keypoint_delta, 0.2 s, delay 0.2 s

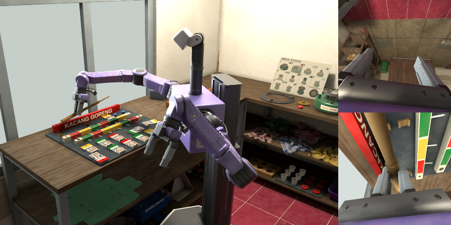R -542 744 1832, -20 95 -22, 75 0 -66, 21. L -38 589 1034, -41 87 -29, 58 0 -81, 94. Base. Camera 1621, 1 37 93, 100 -1 0

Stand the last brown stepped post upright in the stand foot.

R540438531574510546542510573 L500500500 B500500500
